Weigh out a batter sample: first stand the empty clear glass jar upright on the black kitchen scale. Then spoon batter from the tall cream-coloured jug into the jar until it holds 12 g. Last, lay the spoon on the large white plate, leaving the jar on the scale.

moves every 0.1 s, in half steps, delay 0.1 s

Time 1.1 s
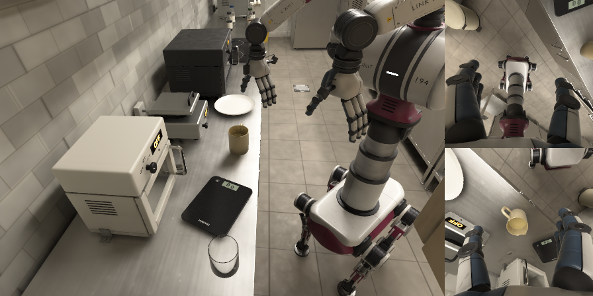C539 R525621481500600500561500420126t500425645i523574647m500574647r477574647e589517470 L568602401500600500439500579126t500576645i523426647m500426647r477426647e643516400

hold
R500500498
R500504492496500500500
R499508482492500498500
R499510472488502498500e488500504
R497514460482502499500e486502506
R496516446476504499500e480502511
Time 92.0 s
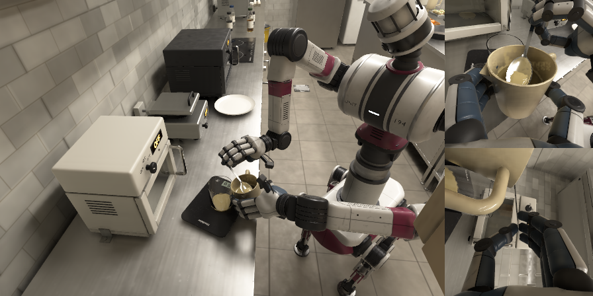C539 R493640411419489443522403489000t500490644i523506646m500506647r477506647e545570467 L509656387440545566570491571076t500549645i523457646m500456646r477455647e624634346

R388484548508500508500
R417462531541500531500
R472440505564500546500
R513430478574500553500
R529440465574502553500e594454433
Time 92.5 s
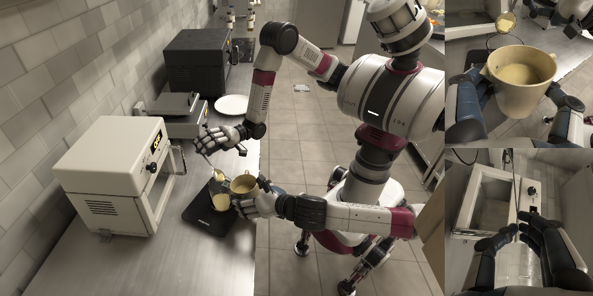C539 R474632419421489440531408477000t500490644i523506646m500506647r477506647e544565474 L509656387440545566570491571076t500549645i523457646m500456646r477455647e624634346

R531456461564502546500e582468445
R529466463549502538500e570478455
R521476471533502525500
R513488484521500515500
R506496494510500508500
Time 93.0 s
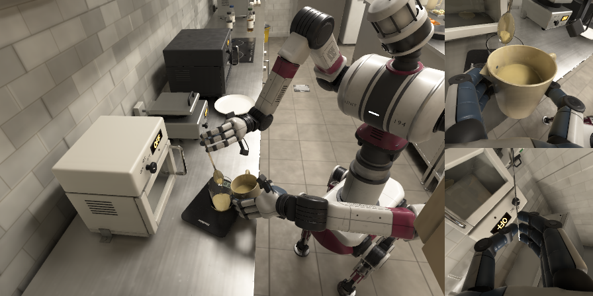C539 R481621410424492436558449437000t500490644i523507646m500506647r477506647e564557460 L510656387440545566570491570076t500549645i523457646m500456646r477455647e624635346

hold
hold
hold
hold
hold
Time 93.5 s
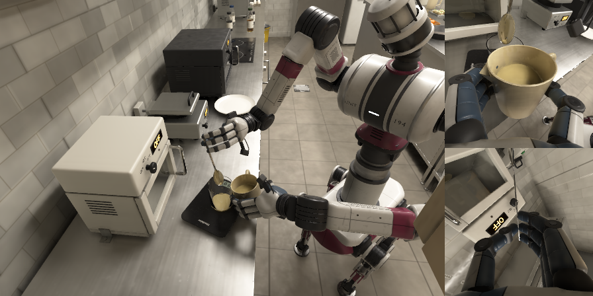C539 R482621409424493435560454435000t500490644i523507646m500506647r477506647e566557458 L509656387440545566570491571076t500549645i523457646m500456646r477455647e624635346

hold
hold
hold
hold
hold
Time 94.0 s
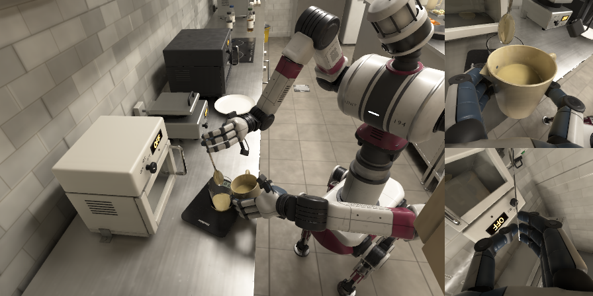C539 R482621409424493435560454435000t500490644i523507646m500506647r477506647e566557458 L509656387440545566570491571076t500549645i523457646m500456646r477455647e624635346

hold
hold
hold
hold
hold
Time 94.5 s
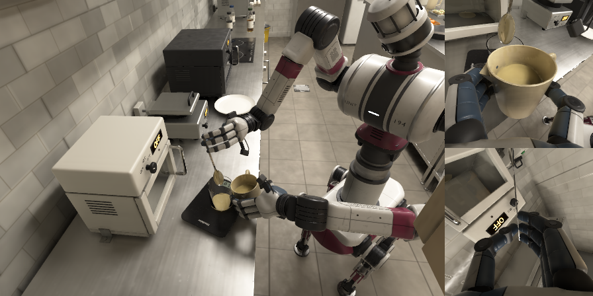C539 R482621409424493435560454435000t500490644i523507646m500506647r477506647e566557458 L509656387440545566570491571076t500549645i523457646m500456646r477455647e624635346

R495478518482500487500
R499460532463500473500
R544464512461500471500
R591492475469498477500
R591550457479500485500
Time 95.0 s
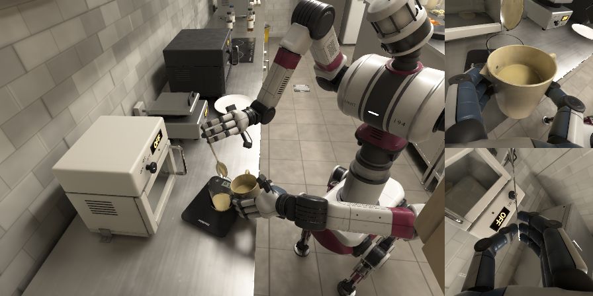C539 R484615413423491437552433446000t500490644i523506646m500506647r477506647e566552466 L509656387440545566570491571076t500549645i523457646m500456646r477455647e624634346

R561602464486500491500
R539610473494500496500
R533584477502500502500e466566455
R523542485504498504500e477536481
R502516502496498498500e478514503
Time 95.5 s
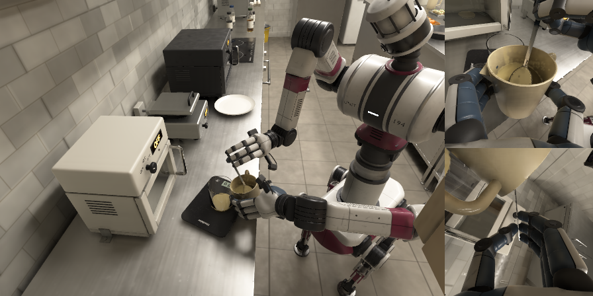C539 R501635403422490438547425453000t500490644i523507646m500506647r477506647e562564454 L509656387440545566570491571076t500549645i523457646m500456646r477455647e624635346

R473512527463500473500e439516540
R452520548430500446500
R442514552422500443500
R438502546436498454500 L500496502
R414492545471498481500
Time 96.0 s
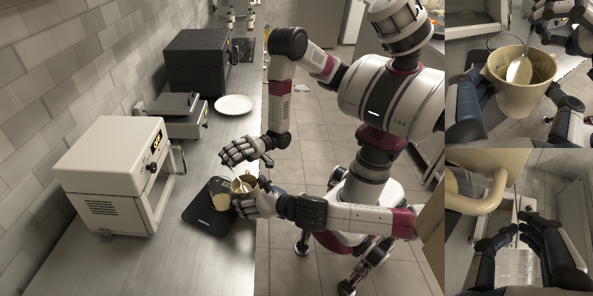C539 R493640411419489443522403488000t500490644i523506646m500506647r477506647e545570467 L509656387440545566570491571076t500549645i523457646m500456646r477455647e624634346

R388486548508500506500
R417462531541500531500
R472438505564500546500
R515430477574500553500
R529440463574502555500e596452431
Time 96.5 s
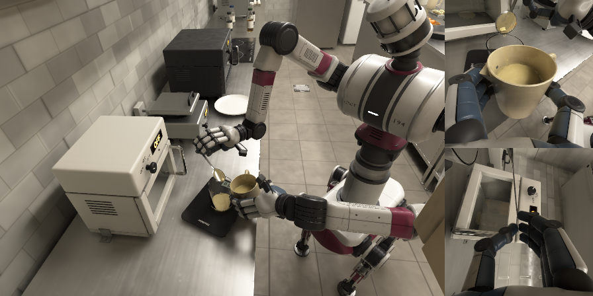C539 R474632419421489440531408477000t500490644i523506646m500506647r477506647e544565474 L509656387440545566570491571076t500549645i523457646m500456646r477455647e624634346

R529456459564502548500e582468443
R527466463551502538500e570478455
R523478473535502525500
R515486483521502515500
hold
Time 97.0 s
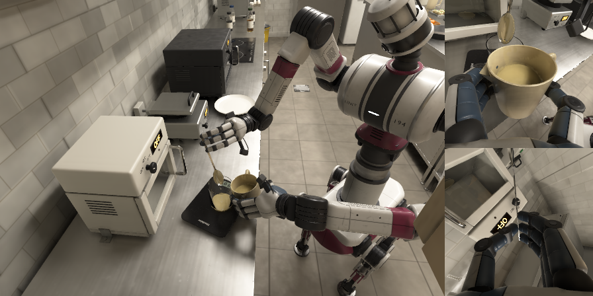C539 R481621410424492436559449437000t500490644i523507646m500506647r477506647e564557460 L509656387440545566570491571076t500549645i523457646m500456646r477455647e624634346

hold
R500500500
hold
hold
hold
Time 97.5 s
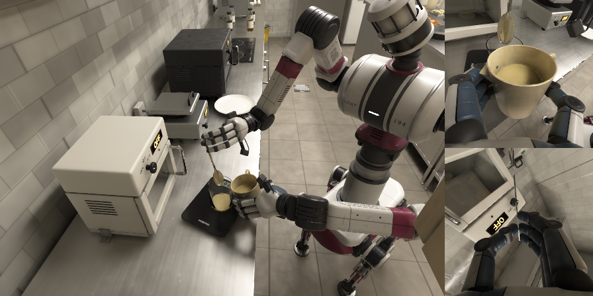C539 R482621409424493436560453435000t500490644i523507646m500506647r477506647e566557458 L509656387440545566570491571076t500549645i523457646m500456646r477455647e624634346

hold
hold
hold
hold
hold
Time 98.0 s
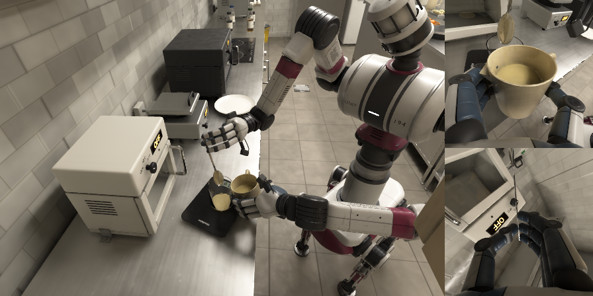C539 R481621409424493436560453435000t500490644i523507646m500506647r477506647e566557458 L509656387440545566570491571076t500549645i523457646m500456646r477455647e624634346

hold
hold
hold
hold
hold
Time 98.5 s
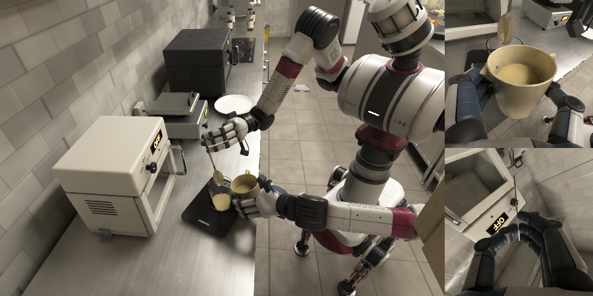C539 R481621409424493436560453435000t500490644i523507646m500506647r477506647e566557458 L509656387440545566570491571076t500549645i523457646m500456646r477455647e624634346

hold
R494504512492500494500
R487508524480500487500
R475514541467502477500
R470520549457504469500
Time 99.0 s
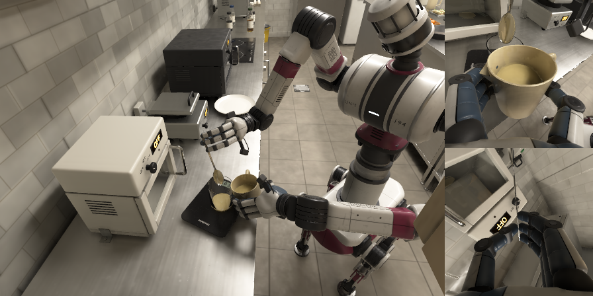C539 R480621411423492436557446438000t500490644i523507646m500506647r477506647e563557461 L509656387440545566570491571076t500549645i523457646m500456646r477455647e624634346

R466522555451504466500
R466522559451506466500
R472522563457512464500
R480522565465520461500
R494520564481532461500
